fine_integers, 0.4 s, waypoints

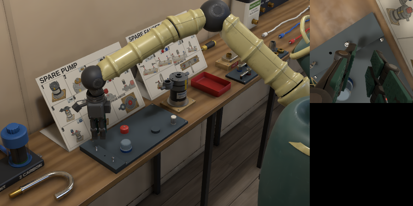R 789 94 945, 0 -1 -100, 46 -89 0, 26. Camera 28 1120 1910, 38 -74 -55, -89 -46 0
78872,9424,94508,30484,7399,-93,2625

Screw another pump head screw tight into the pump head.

80416,13225,92896,30957,5200,49,2625
